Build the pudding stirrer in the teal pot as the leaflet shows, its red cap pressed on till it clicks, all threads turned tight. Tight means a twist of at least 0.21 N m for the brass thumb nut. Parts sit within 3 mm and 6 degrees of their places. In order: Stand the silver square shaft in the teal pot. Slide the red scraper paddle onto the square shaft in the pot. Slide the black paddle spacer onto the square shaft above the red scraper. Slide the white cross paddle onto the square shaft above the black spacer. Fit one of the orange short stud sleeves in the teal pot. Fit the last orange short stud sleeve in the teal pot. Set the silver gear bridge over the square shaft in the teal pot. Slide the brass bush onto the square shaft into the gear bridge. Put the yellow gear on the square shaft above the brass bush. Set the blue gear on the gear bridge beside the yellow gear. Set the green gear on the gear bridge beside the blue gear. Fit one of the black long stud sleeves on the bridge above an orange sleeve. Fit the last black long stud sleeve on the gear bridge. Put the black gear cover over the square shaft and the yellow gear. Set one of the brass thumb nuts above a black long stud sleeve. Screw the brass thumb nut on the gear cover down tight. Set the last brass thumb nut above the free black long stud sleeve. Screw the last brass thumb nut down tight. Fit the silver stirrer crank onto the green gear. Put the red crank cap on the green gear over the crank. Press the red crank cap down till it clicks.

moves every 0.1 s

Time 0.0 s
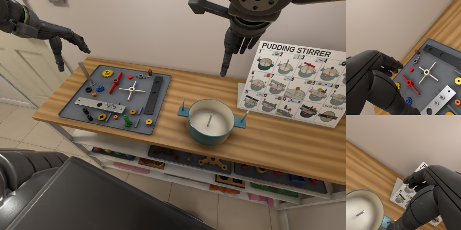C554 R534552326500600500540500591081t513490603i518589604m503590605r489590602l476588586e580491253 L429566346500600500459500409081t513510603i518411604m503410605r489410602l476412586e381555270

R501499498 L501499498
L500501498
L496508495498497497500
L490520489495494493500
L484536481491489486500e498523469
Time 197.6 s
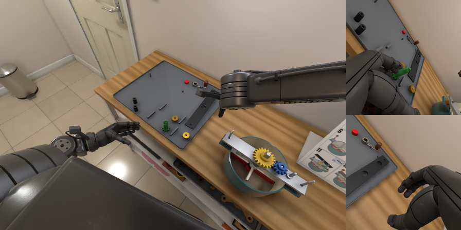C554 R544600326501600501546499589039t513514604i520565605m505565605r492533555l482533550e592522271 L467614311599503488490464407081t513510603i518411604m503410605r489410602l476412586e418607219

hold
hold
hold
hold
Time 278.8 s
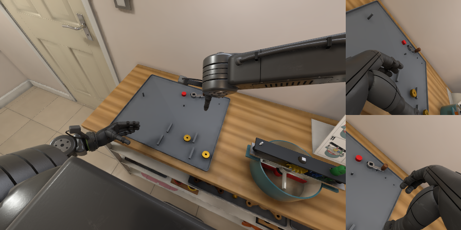C554 R532593330499600500541500591058t513504604i520575605m505574605r492534555l482533550e583518274 L467615312599503488490464407081t513510603i518411604m503410605r489410602l476412586e418607220

hold
hold
R497499496500493500500t500506500i500494500m500495500
R493499495500485500500
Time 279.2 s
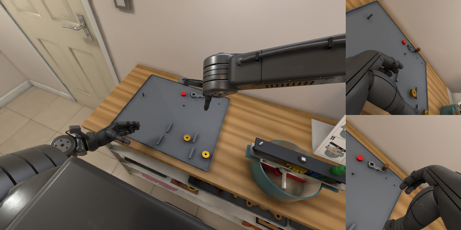C554 R531593329499600500538500593052t513507604i520571605m505572605r492534555l482533550e583518274 L467615312599503488490464407081t513510603i518411604m503410605r489410602l476412586e418607220

R490499492500479500500t500506500i500495500m500495500
R489500491500478500500i500499500m500499500
R488506490500478500500t500511500i500495500m500495500r500500499l500500499
R487514489500478500500t500501500i500499500m500499500r500499500l500501500e504507501
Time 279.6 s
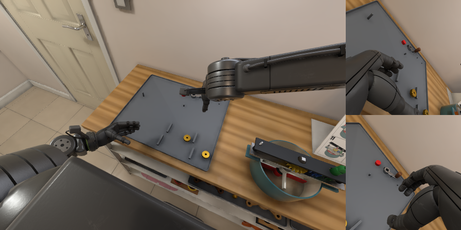C554 R527594327500600500512500599039t513515604i520567605m505567605r492534555l482533549e587518273 L467615312599503488490464407081t513510603i518411604m503410605r489410602l476412586e417607220

R486530489500478500500t500510499i500494500m500494500r500500499l500500499e505518506
R486544489500478500500t499496500i501500500m500500501r500500501l500500501e507538511
R486556490500480500500i500501500m500501500e510552513
R487560490500481501500m500502500e510561511
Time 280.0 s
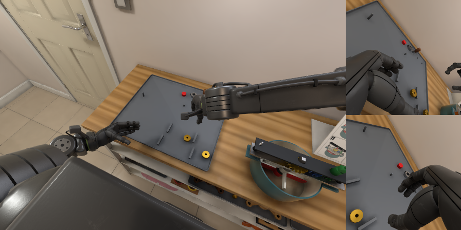C554 R522609324500600499487501599041t512513604i520566605m505566605r492534556l482533550e589529276 L467615312599503488490464407081t513510603i518411604m503410605r489410602l476412586e418607220

R486561489501481501500t500498500i500501500e507565508
R486559489501481501500e506563504
R489553490501485500500e502556501
R492544493500490500500e503550497
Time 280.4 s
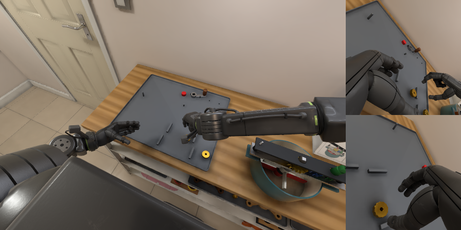C554 R517629321500600500466500594042t512512604i520566605m505567605r492534556l482533550e590550278 L467614312599503488490464407081t513510603i518411604m503410605r489410602l476412586e417607220

R496528496500495500500e503534496
hold
hold
hold
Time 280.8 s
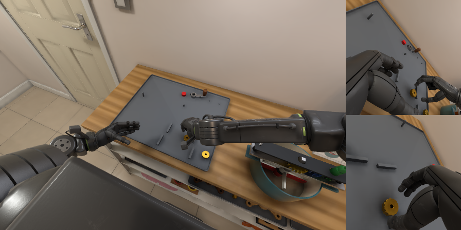C554 R517634320500600500464500593042t512512604i520566605m505567605r492534556l482533550e591559277 L467615312599503488490464407081t513510603i518411604m503410605r489410602l476412586e418607220

hold
R500504499501500500500
R500509500
R500514500501500500500
R501516500
